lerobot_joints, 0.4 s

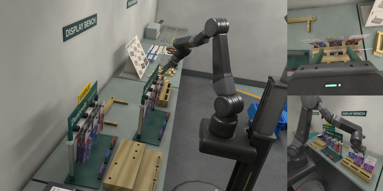R joints 49 38 76 36 49 -71, 486 -428 213, 57 1 -82, 2 -100 0, 77. Torso joints 524. Base. Camera 333 1250 880, 14 -87 -47, -97 -21 10
{"j1.pos": 49.4, "j2.pos": 37.7, "j3.pos": 75.6, "j4.pos": 35.9, "j5.pos": 48.7, "j6.pos": -70.7, "grip.pos": 70, "t1.pos": 524.1, "forward.pos": 0.0, "left.pos": 0.0, "turn_left.pos": 0.0}

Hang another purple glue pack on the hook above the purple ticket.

{"j1.pos": 48.3, "j2.pos": 29.7, "j3.pos": 77.1, "j4.pos": 32.5, "j5.pos": 53.5, "j6.pos": -64.6, "grip.pos": 69, "t1.pos": 524.1, "forward.pos": 0.0, "left.pos": 0.0, "turn_left.pos": 0.0}
